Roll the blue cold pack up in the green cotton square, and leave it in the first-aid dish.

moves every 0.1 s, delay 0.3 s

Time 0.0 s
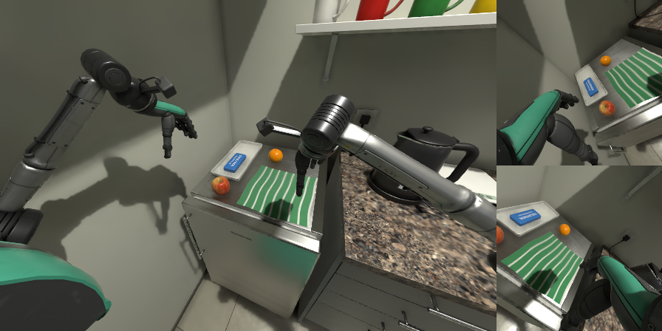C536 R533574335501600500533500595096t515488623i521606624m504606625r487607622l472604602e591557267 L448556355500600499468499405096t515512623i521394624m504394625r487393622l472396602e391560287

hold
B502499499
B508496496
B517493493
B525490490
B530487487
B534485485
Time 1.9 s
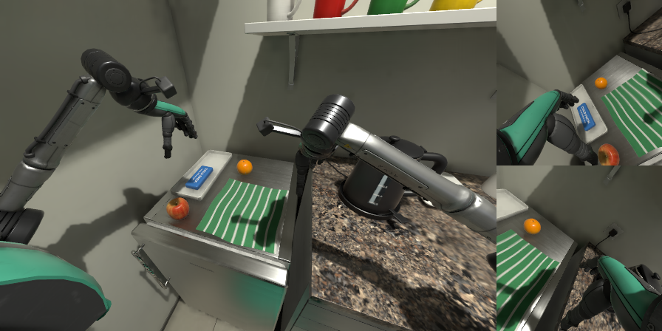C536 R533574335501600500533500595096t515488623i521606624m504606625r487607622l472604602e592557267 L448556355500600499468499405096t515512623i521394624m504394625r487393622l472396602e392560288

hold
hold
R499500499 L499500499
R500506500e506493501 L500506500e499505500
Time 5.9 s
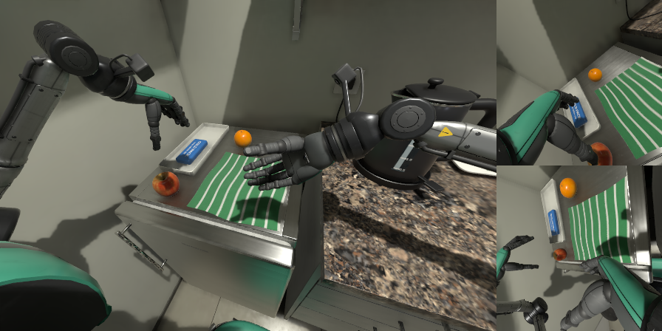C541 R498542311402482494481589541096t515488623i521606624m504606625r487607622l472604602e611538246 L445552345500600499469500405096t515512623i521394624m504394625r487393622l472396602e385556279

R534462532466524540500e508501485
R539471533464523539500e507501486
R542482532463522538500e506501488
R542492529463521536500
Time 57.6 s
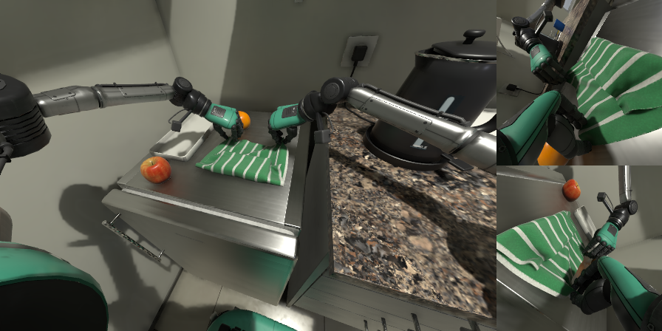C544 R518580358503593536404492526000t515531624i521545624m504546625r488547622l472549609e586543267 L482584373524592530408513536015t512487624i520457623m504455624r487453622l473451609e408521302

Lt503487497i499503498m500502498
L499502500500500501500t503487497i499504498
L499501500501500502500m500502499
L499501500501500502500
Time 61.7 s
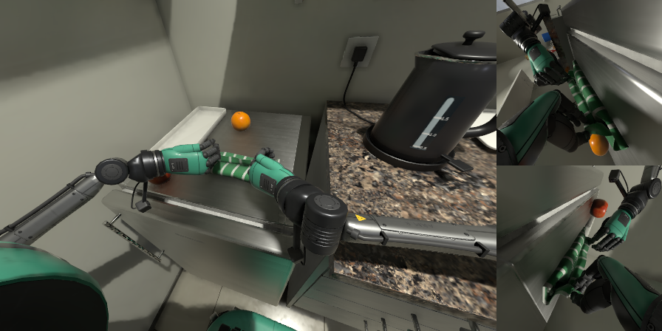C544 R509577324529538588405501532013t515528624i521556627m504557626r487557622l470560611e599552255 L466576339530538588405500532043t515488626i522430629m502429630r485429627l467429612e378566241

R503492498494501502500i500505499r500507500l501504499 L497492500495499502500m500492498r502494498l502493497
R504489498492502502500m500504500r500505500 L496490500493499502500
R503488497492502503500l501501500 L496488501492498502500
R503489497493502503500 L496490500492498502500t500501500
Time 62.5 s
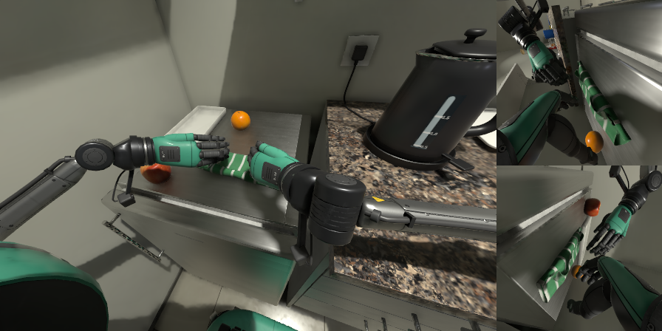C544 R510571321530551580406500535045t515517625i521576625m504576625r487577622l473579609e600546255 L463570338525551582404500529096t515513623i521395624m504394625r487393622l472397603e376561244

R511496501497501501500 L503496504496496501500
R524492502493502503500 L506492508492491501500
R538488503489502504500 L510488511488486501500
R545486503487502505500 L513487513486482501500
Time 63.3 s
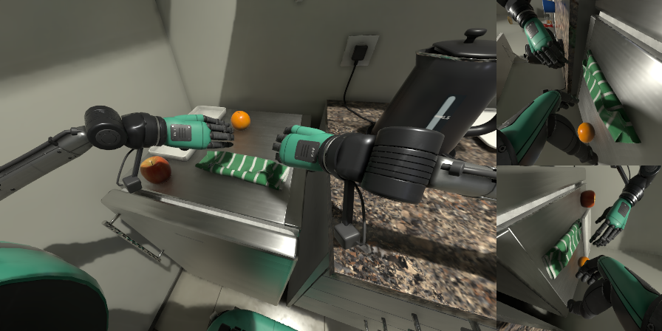C544 R529566322528568567408500539045t515517625i521576625m504576625r487577622l473579609e612538242 L468565343502568573400500503096t515512623i521395624m504394625r487393622l472397603e375542262

R511488484492502504500 L514499498493474495500
R508488481492502504500 L514501497493474494500e521465525
R507487479492502503500 L516502496494474494500
R507487478492502503500 L517503495494474494500
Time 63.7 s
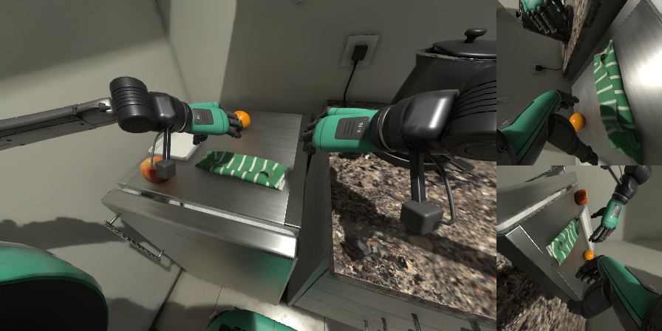C544 R539559315525580554409499542045t515517625i521576625m504576625r487577622l473579609e617533233 L474564344480580557407502463096t515512623i521395624m504394625r487393622l472397603e382522275

R507488478492502503500 L516503495493475494500
R507487478493502504500 L516503495493475494500
R506487478493502504500 L516504495493474495500
R506487478492502503500 L516504495493474495500
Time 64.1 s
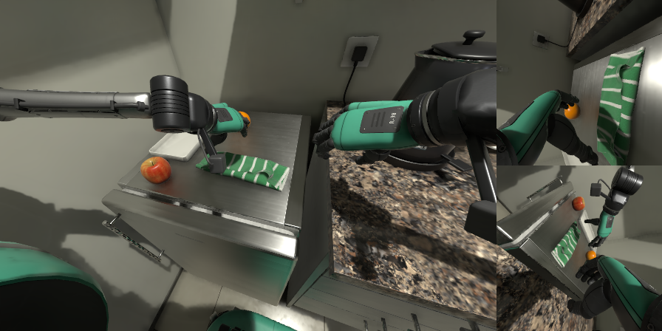C544 R541555307522586546410500544045t515517625i521576625m504576625r487577622l473579609e619530227 L480566341470586542424505435096t515512623i521395624m504394625r487393622l472397603e394509286

R506488480492502503500 L515503495494476495500
R505489482493502503500 L513503496495479496500
R503493488 L508502498497487498500
hold
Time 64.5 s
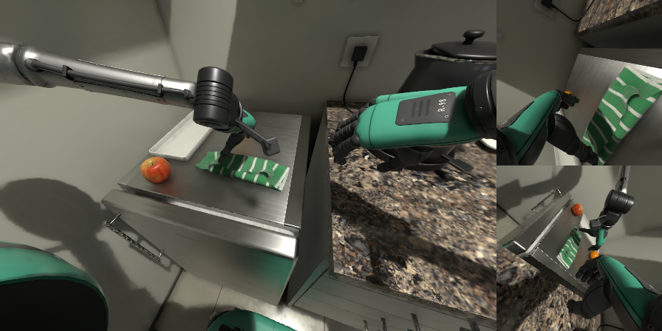C544 R544550297519591536412500547045t515517625i521576625m504576625r487577622l473579609e620528222 L487568338465591521453502412096t515512623i521395624m504394625r487393622l472397603e410500294

hold
hold
hold
L500510499t500496501i500502501m500503500r500503500l500501501e499507504
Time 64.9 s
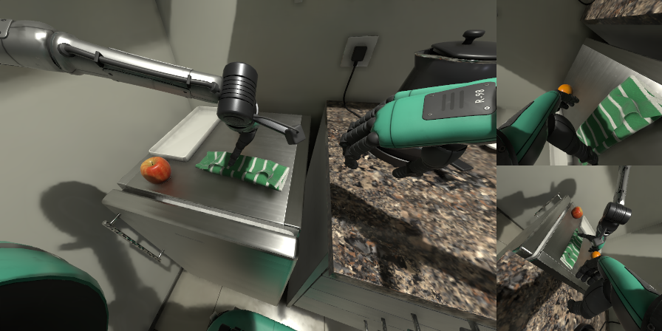C544 R545548294518593533412500548045t515517625i521576625m504576625r487577622l473579609e621528220 L489568338464592514464500407096t515512623i521395624m504394625r487393622l472397603e415498296

L499521498t500493502i500501500m500501500r500504500
L499527499t500488503i500504501m500502500
L499527499500499499500t500498501i500502501m501500500
L499524499t500502500m500503500
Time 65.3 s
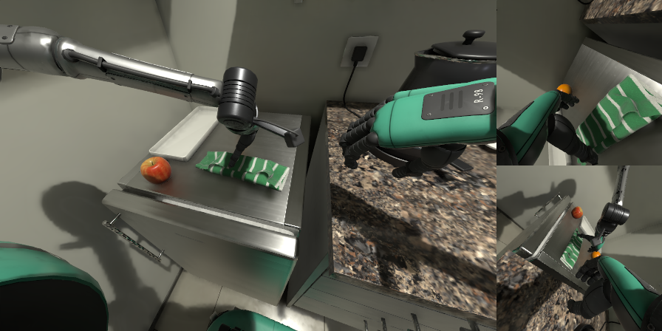C544 R544548294518593533412500548045t515517625i521576625m504576625r487577622l473579609e621528220 L489573337464592514464500407096t515509624i521396625m504396625r487396622l472398604e415501298

L499520498t500505499
L500511499
hold
L500500500
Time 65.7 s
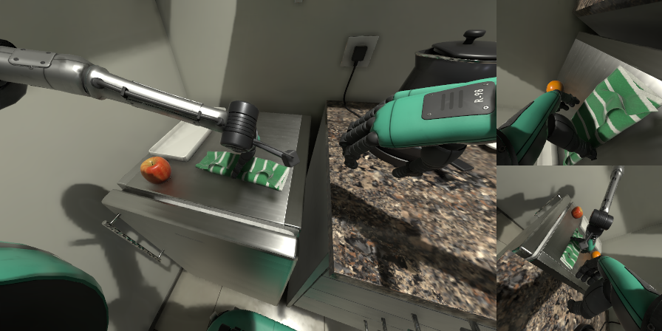C544 R544548294518593533412500548045t515517625i521576625m504576625r487577622l473579609e621528220 L488584337465593514465500407095t515508624i521398626m504398625r487397622l472399604e417504300

hold
Lt500498500i500502500m500503500r500503500
Lt500492500i500507500m500508500r500508500l500504502
L500500500t500488500i500511500m500512500r500512500l500507504
L500501500t500489500i500510500m500512500r500512500l500507503
Lt500489500i500510500m500512500r500512500l500508503
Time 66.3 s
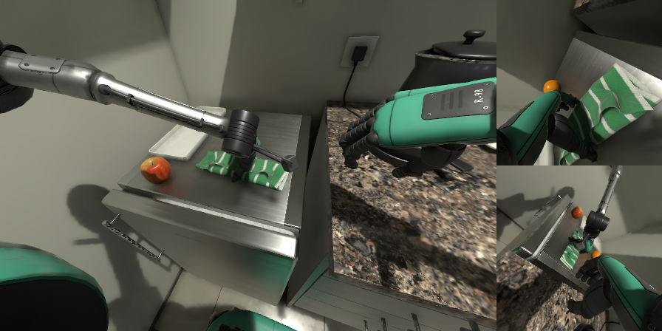C544 R544548294518593533412500548045t515517625i521576625m504576625r487577622l473579609e621528220 L489584337465593514464500407092t515507625i521400626m504400625r487399622l472399604e418504300

L500501499t500490500i500510500m500506500r500506500l500510502
L500501499t500495500m500505500r500505500l500505501
Lt499500500i500503500m500505500r500505500l499501499
L500502500i500499500l499497498
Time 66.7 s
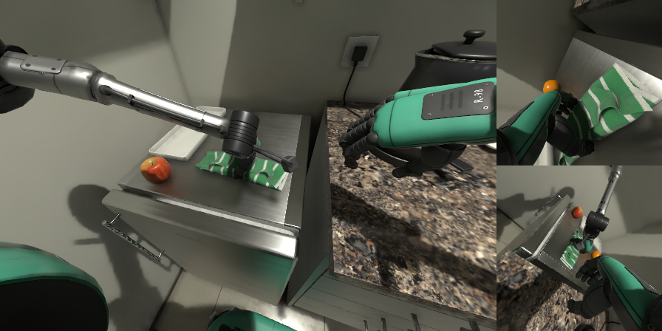C544 R544548294518593533412500548045t515517625i521576625m504576625r487577622l473579609e621528220 L489584337465593514464501407067t515495625i521413626m504413626r487414622l473411609e418504301

Lt500499500m500501500l499497498
Lt501485500i500505500m500503499l499500498
Lt502471498i500513499m500506499
Lt503461494i500518498m500509498
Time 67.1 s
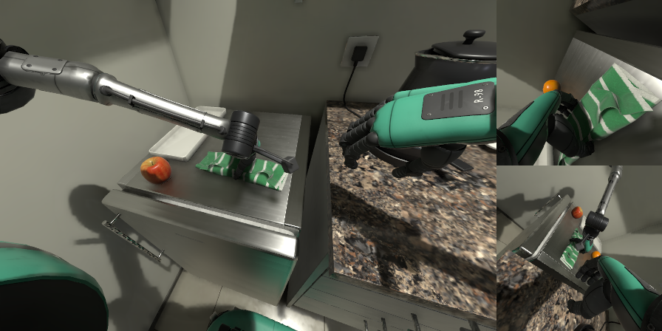C544 R544548294518593533412500548045t515517625i521576625m504576625r487577622l473579609e621528220 L489585337465593514464500407067t515498624i521414626m504416626r487416622l473418611e418504301

L499500500500500500500t503462494i500518498m500510498r500504500
Lt503462494m500511498
L499495501500501500500i499520498l500501500
L498484502500503500500r501505499
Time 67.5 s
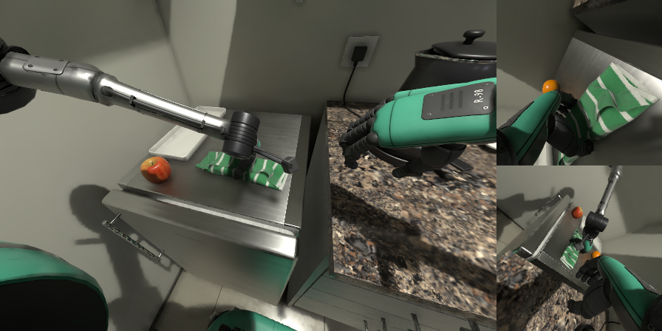C544 R544548294518593533412500548045t515517625i521576625m504576625r487577622l473579609e621528220 L489585337465593514464500407064t515494624i521415626m504415625r487416622l472418609e418504301

L495472506500506500500
L489464511500509500500m501512498
L483467518500514500500
L476479525500521500500
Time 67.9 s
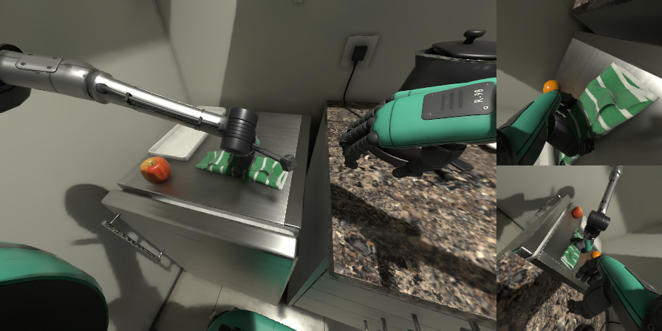C544 R544548294518593533412500548045t515517625i521576625m504576625r487577622l473579609e621528219 L488581337465593514462499408064t517494625i520414626m503415625r487416622l472419609e414503298

L470491530500526501500e456527478
L467496533500528501500
L466498535500528501500
L465498536500528501500
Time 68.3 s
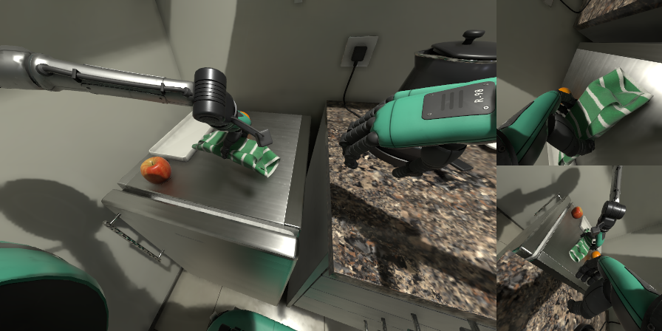C544 R545548294518593533412500548045t515517625i521576625m504576625r487577622l473579609e621528220 L478570348470592523436499423064t517494625i521414626m504415625r488417621l472419609e398508289

L465499535500528501500
L464499536500528501500
L464499537500528501500
L464498537500528501500r500505500
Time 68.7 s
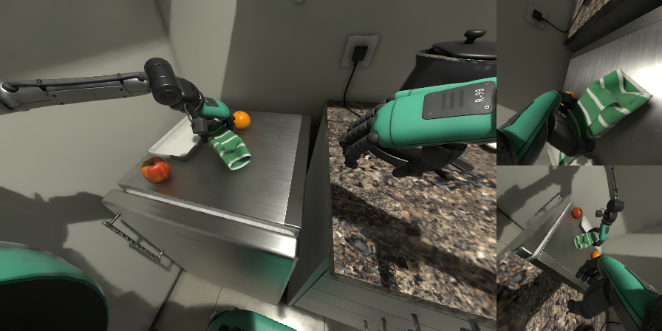C544 R544548294518593533412500548045t515517625i521576625m504576625r487577622l473579609e621528220 L466569362479593532413497450064t517494625i520414626m504415625r488417621l472419609e388517283

L465499536500528501500
L466500534500528501500t500462493
L471504530500526501500
L478510524500519501500
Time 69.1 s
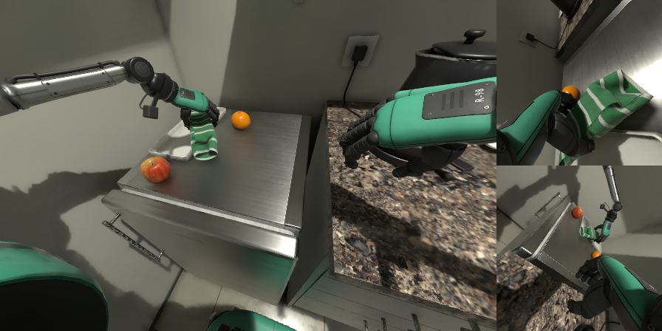C544 R544548294518593533412500548045t515517625i521576625m504576625r487577622l473579609e621528220 L451569377493593537401497488064t517494625i520414626m504415625r488417621l472419609e392519288

L484517517500512501500
L489523510500507501500
L493524505500504501500
L496522503500503501500
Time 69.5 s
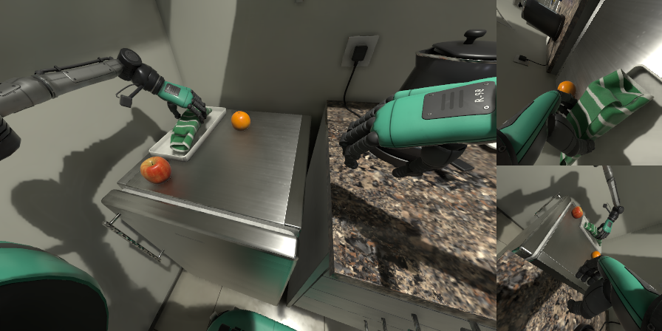C544 R544548294518593533412500548045t515517625i521576625m504576625r487577622l473579609e621528219 L441572389505593537402497521064t518494625i520414626m504415625r487417622l472419609e404523299

L498516502
L499507501
hold
hold
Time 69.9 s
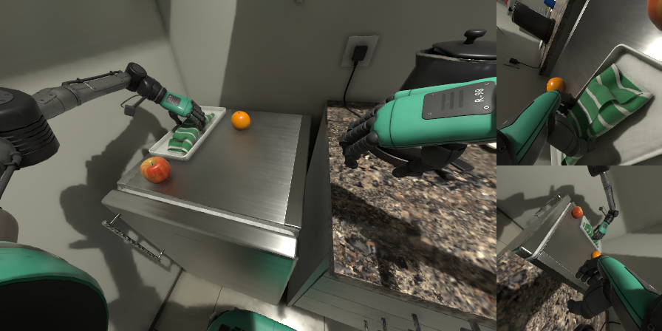C544 R544548294518593533412500548045t515517625i521576625m504576625r487577622l473579609e621528220 L438582392507593537404497527064t518494625i520414626m504415625r487417622l472419609e408527302

hold
L499500500t500466494i500518498m500510498r500503500l500499500
L499498500t498481499i500508500m500502500r500497500l500494500
L499497500t498501501i501494501m500492501r500489500l500486498
Lt497510500i501490500m501488500r500487500l500485497
L499497500t498513499i501489499m501489499r500488500
